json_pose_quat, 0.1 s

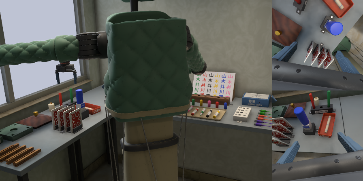R 569 102 231, 37 66 -65, 87 -49 0, 110. L 565 370 277, -1 0 -100, -43 -90 0, 110. Base. Camera -1462 374 771, 93 -22 -28, -24 -97 -5
{"right": {"position": [0.569, 0.102, 0.231], "rotation": [0.213, -0.784, -0.458, -0.361], "gripper": 0.110}, "left": {"position": [0.565, 0.370, 0.277], "rotation": [0.001, 0.976, -0.218, -0.003], "gripper": 0.110}, "base": [0.000, 0.000, 0.000]}

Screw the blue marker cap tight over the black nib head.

{"done": true}
